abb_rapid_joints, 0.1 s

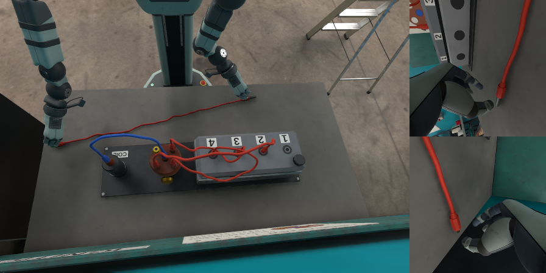R joints 119 23 -6 95 8 31 -52, 570 -458 44, 15 -61 -77, 98 22 2, 15, tips 12 20 104, 13 59 105, 6 36 62, -9 34 55. L joints 115 -7 22 126 71 20 32, 403 277 51, -13 64 -76, -98 -22 -1, 14, tips 13 -20 104, 13 -58 105, 5 -36 62, -9 -33 55. Torso joints 712. Base. Camera 897 8 829, -37 10 -92, 9 99 7
T_ROB_R: MoveAbsJ [119.4,23.5,-5.6,95.2,8.3,31.4,-51.6], vmax, fine, tool0;
T_ROB_R: g_MoveTo 14.8;
T_ROB_R: Set_thumb [12.3,20.0,103.9];
T_ROB_R: Set_index [12.9,58.7,105.3];
T_ROB_R: Set_middle [5.7,36.1,62.4];
T_ROB_R: Set_ring [-8.7,34.0,55.1];
T_ROB_L: MoveAbsJ [115.4,-6.7,22.3,126.3,71.1,20.3,32.4], vmax, fine, tool0;
T_ROB_L: g_MoveTo 14.4;
T_ROB_L: Set_thumb [12.7,-20.3,104.2];
T_ROB_L: Set_index [12.8,-58.4,105.4];
T_ROB_L: Set_middle [5.3,-36.3,62.2];
T_ROB_L: Set_ring [-8.7,-33.3,54.9];
Set_torso [712.5];
Set_base [0.0,0.0,0.0];

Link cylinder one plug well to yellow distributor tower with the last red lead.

T_ROB_R: MoveAbsJ [119.4,23.5,-5.7,95.2,8.0,31.4,-51.7], vmax, fine, tool0;
T_ROB_R: g_MoveTo 15.3;
T_ROB_R: Set_thumb [12.4,19.9,104.0];
T_ROB_R: Set_index [12.8,58.5,105.3];
T_ROB_R: Set_middle [5.7,36.1,62.6];
T_ROB_R: Set_ring [-8.7,33.4,54.7];
T_ROB_L: MoveAbsJ [115.4,-6.9,22.5,126.4,71.3,20.0,32.6], vmax, fine, tool0;
T_ROB_L: g_MoveTo 14.5;
T_ROB_L: Set_thumb [12.9,-20.1,104.1];
T_ROB_L: Set_index [12.6,-58.1,105.4];
T_ROB_L: Set_middle [5.3,-36.3,62.3];
T_ROB_L: Set_ring [-8.8,-33.5,54.7];
Set_base [1.0,2.7,0.1];
